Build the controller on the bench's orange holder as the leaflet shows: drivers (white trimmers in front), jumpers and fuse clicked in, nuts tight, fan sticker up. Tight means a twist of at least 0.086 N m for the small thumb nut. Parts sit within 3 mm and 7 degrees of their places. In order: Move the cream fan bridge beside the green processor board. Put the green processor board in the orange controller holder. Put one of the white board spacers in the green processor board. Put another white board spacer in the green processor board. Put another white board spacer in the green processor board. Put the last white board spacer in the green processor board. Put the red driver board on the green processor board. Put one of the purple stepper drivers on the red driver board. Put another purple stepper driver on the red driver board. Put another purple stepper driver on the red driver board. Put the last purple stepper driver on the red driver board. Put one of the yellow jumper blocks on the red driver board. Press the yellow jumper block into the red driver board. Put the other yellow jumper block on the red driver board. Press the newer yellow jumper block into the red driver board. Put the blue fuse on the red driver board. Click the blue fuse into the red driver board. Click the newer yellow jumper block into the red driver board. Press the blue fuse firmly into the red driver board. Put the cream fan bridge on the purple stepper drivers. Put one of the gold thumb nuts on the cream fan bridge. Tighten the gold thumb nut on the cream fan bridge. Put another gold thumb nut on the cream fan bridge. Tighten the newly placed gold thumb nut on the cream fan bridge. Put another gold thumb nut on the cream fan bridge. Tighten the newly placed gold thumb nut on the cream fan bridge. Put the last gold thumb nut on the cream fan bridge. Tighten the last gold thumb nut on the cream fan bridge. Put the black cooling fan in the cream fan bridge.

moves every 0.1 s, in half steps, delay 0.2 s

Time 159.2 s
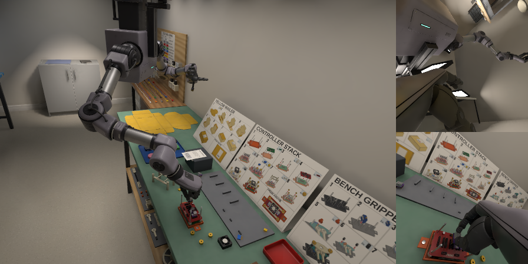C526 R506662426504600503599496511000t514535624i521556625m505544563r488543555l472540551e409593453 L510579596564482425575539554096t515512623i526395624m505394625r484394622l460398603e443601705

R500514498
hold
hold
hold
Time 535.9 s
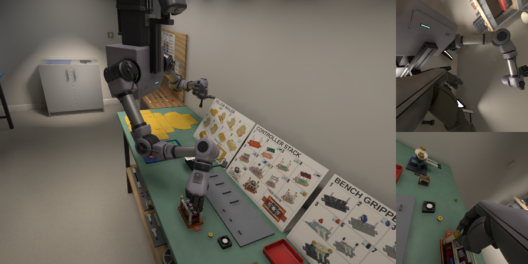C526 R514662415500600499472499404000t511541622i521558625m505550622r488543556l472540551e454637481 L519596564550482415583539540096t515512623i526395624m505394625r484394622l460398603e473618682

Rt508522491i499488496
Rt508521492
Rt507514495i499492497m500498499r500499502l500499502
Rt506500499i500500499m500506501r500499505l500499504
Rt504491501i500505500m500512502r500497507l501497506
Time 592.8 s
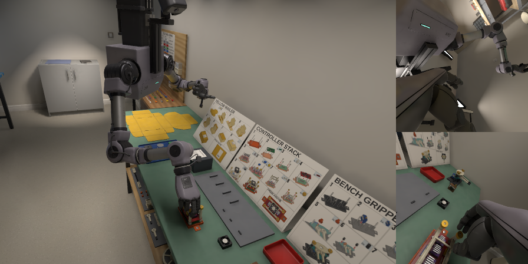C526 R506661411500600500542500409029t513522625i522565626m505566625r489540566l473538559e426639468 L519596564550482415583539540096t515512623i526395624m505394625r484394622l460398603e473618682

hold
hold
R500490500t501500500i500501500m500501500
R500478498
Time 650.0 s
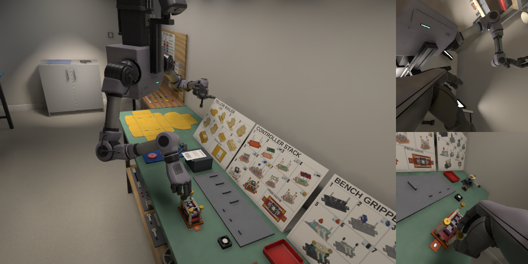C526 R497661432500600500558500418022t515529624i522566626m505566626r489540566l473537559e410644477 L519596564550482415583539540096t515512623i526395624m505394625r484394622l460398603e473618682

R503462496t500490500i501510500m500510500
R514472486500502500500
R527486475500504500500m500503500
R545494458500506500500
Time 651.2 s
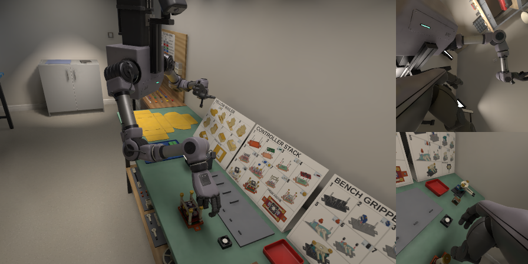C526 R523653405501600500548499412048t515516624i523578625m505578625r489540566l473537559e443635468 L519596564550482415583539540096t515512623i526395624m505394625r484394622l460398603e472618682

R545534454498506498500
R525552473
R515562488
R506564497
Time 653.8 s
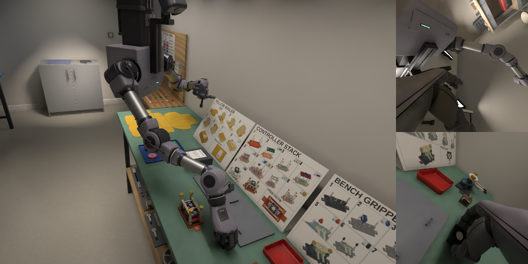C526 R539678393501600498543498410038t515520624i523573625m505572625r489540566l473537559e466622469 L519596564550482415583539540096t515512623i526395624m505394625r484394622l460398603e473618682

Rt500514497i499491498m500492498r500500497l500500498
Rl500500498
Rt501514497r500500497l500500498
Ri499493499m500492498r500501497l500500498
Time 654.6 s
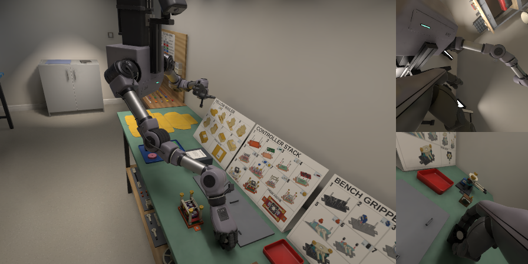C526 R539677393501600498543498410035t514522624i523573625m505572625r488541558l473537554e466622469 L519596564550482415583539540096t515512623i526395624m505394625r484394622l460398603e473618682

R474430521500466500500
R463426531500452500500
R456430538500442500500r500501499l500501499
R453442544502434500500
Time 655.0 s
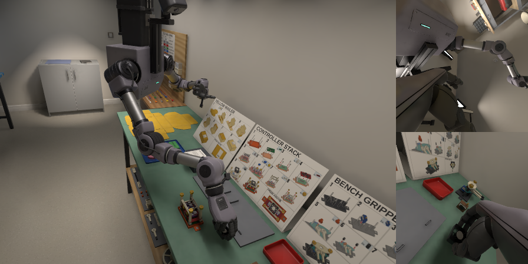C526 R536666396501600498555498416035t515522624i523573625m505572625r488542556l473539552e458627467 L519596564550482415583539540096t515512623i526395624m505394625r484394622l460398603e473618682

R451460546502430502500
R451478546502430502500
R451490546502432500500
R449498547502432500500
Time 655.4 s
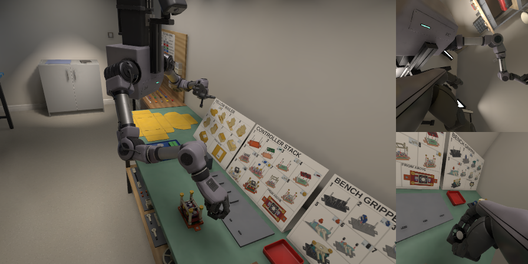C526 R526653405502600498587498450035t515522624i523573625m505572625r488543555l472539551e438630459 L519596564550482415583539540096t515512623i526395624m505394625r484394622l460398603e473617682

R451500544504432500500
R453500544504432500500
R455506540502436500500
R462516535502446502500
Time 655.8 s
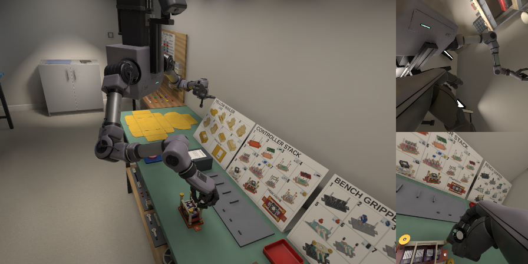C526 R516652415502600499600498498035t515522624i523573625m505572625r488543555l472539551e420625449 L519596564550482415583539540096t515512623i526395624m505394625r484394622l460398603e473617682

R473528525502460502500
R482538516502474500500
R491534509502488500500
R496524502
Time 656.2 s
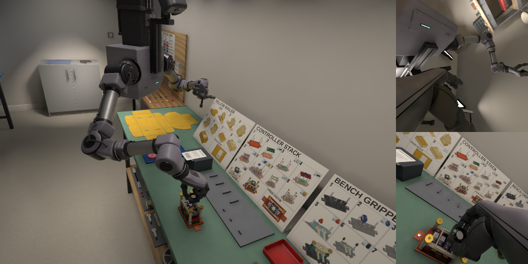C526 R507656422502600499593499538035t515522624i523573625m505572625r488543555l472539551e412619444 L519596564550482415583539540096t515512623i526395624m505394625r484394622l460398603e473618682

R500512500
hold
hold
R500502498507498507500
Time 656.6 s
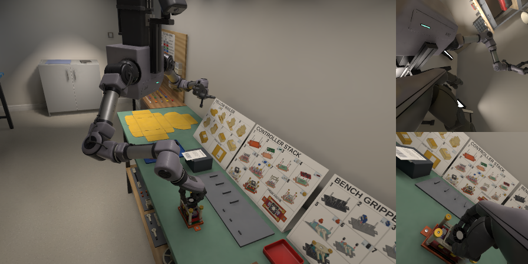C526 R506661424502600500590498543035t515522624i523573625m505572625r488543555l472539551e412621446 L519596564550482415583539540096t515512623i526395624m505394625r484394622l460398603e473618682

R501506496512496515500
R504506498507498511500
R502506500
R500504500500500502500
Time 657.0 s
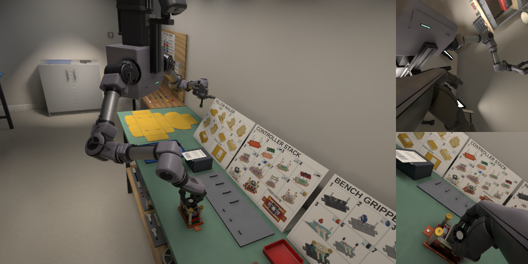C526 R506662423497600505590501544035t515522624i523573625m505572625r488543555l472539551e417622446 L519596564550482415583539540096t515512623i526395624m505394625r484394622l460398603e473618682

R504502498500500500500
R504502498497500494500
R498504500497500490500
R494504501497500490500
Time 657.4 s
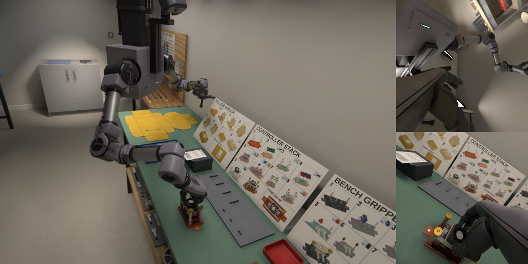C526 R507663423495600506590502544035t515522624i523573625m505572625r488543555l472539551e419623447 L519596564550482415583539540096t515512623i526395624m505394625r484394622l460398603e473618682

R496504500497500492500
R498502500
hold
hold
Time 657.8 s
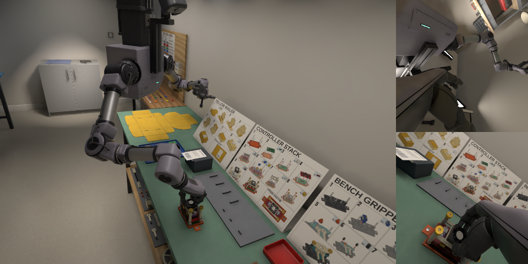C526 R506663423501600503590498544035t515522624i523572625m505572625r488543555l472539551e414622446 L519596564550482415583539540096t515512623i526395624m505394625r484394622l460398603e473618682

hold
Rt500511498i500495499m500494499l500501500
R500500500t500504500i500498500m500498500
Rt500499500i500501500m500501500l500499500
Rl500499500
Rt500499500i500501500m500501500
Ri500501500m500501500
Rt500497500i500503500m500503500
Rt500496500i500504500m500504500r500499503l500499502
Rr500499505l500499504
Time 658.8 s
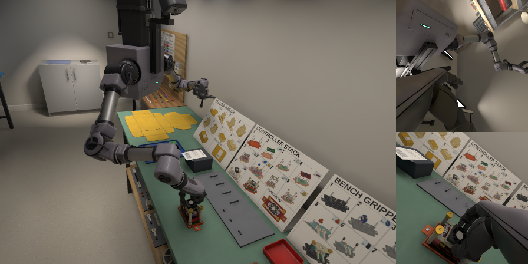C526 R506663423501600503590497544040t515519625i523574626m505574626r488543555l472539551e414622446 L519596564550482415583539540096t515512623i526395624m505394625r484394622l460398603e473618682

Rr500499505l500499506
Rr500499505l500500506
Rr500499505l500499504
Rr500499505l500500503
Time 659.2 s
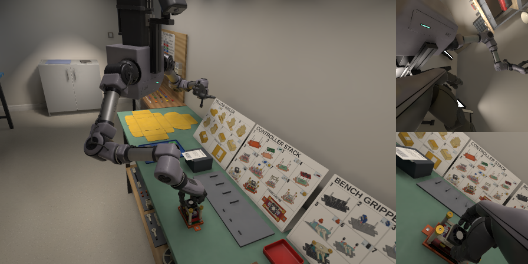C526 R506663423501600503590497544047t515516625i523578626m505578626r488542560l473538556e414622446 L519596564550482415583539540096t515512623i526395624m505394625r484394622l460398603e473618682

Rr500499503
Rl500500501
R500498500
R500490500
R500480500t500499500i500501500m500501500
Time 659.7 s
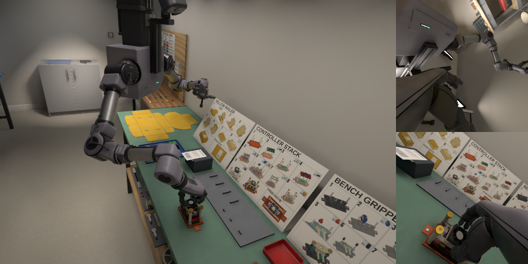C526 R506663423501600503590497544047t515516625i523578626m505578626r489540566l473538560e414622446 L519596564550482415583539540096t515512623i526395624m505394625r484394622l460398603e473618682

R500464500t500495500i500505500m500505500
R498450500t500492500i501508500m500508500
R495448505496496500500t500490500i501510500m500510500
R489454511492490503500
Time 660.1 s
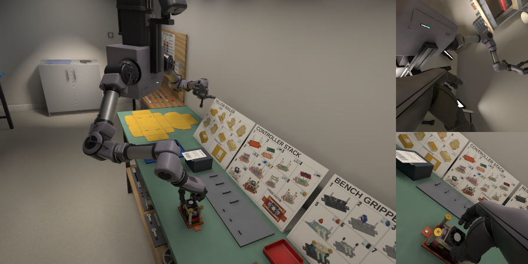C526 R506659423501600503590497544050t515515625i523579626m505579626r489540566l473538560e413620445 L519596564550482415583539540096t515512623i526395624m505394625r484394622l460398603e473618682

R481464525487480506500
R470470536479472507500
R457470546471462508500
R450468552465456506500
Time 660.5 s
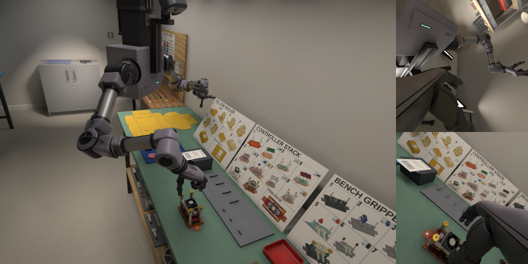C526 R504649426499600497586502551069t515505625i524589626m505589626r489540566l473538560e410614441 L519596564550482415583539540096t515512623i526395624m505394625r484394622l460398603e473618682

R454470548468460504500
R461474541474466501500
R471482530482476500500
R482490518490486501500
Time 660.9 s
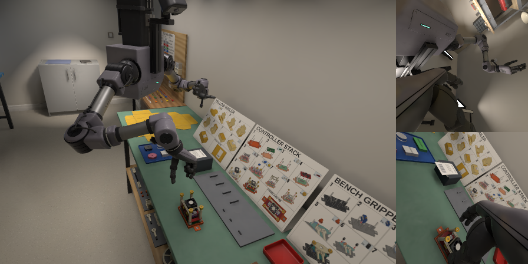C526 R494642435500596472568520571069t515505625i524589626m505589626r489540566l473538560e401606437 L519596564550482415583539540096t515512623i526395624m505394625r484394622l460398603e473618682

R493496509496494500500
hold
hold
hold
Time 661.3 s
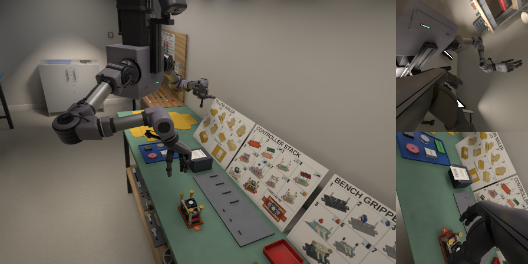C526 R490640439504593463559528576069t515505625i524589626m505589626r489540566l473538560e396596433 L519596564550482415583539540096t515512623i526395624m505394625r484394622l460398603e473618682

hold
hold
hold
hold
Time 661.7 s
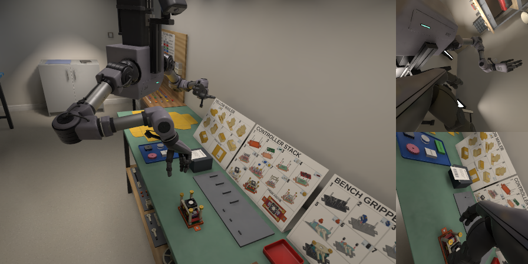C526 R490640439504593463559528576069t515505625i524589626m505589626r489540566l473538560e396596433 L519596564550482415583539540096t515512623i526395624m505394625r484394622l460398603e473618682

hold
hold
hold
hold
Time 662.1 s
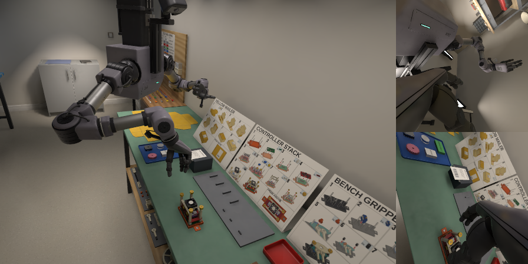C526 R490640439504593463559528576069t515505625i524589626m505589626r489540566l473538560e396596433 L519596564550482415583539540096t515512623i526395624m505394625r484394622l460398603e473618682

done
